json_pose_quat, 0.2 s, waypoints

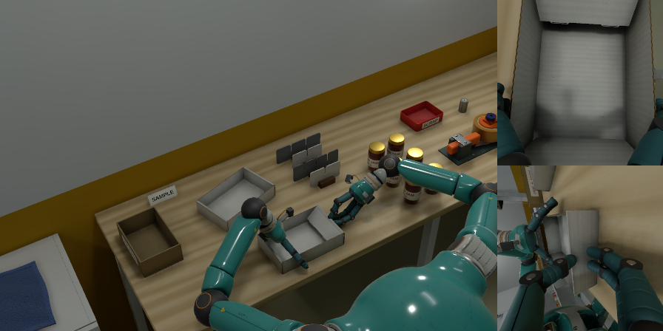R 527 -173 47, 7 86 -51, -2 -51 -86, 14, tips 0 -14 145, 12 17 146, -12 17 146. L 535 -6 17, -4 -46 -89, -100 7 1, 126, tips 0 102 125, 12 -103 128, -12 -101 130. Camera -514 709 1444, 66 -37 -65, -54 -84 -6
{"right": {"position": [0.527, -0.173, 0.047], "rotation": [0.496, -0.868, 0.029, -0.026], "gripper": 0.014, "thumb": [0.000, -0.014, 0.145], "index": [0.012, 0.017, 0.146], "middle": [-0.012, 0.017, 0.146]}, "left": {"position": [0.535, -0.006, 0.017], "rotation": [0.176, 0.665, -0.709, 0.158], "gripper": 0.126, "thumb": [0.000, 0.102, 0.125], "index": [0.012, -0.103, 0.128], "middle": [-0.012, -0.101, 0.130]}}

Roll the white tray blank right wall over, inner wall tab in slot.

{"right": {"position": [0.528, -0.166, 0.049], "rotation": [0.442, -0.897, 0.030, -0.014], "gripper": 0.011, "thumb": [0.000, -0.008, 0.141], "index": [0.012, 0.020, 0.146], "middle": [-0.012, 0.021, 0.146]}, "left": {"position": [0.536, -0.006, -0.002], "rotation": [0.178, 0.665, -0.706, 0.163], "thumb": [0.000, 0.093, 0.133], "index": [0.012, -0.102, 0.128], "middle": [-0.012, -0.095, 0.134]}}
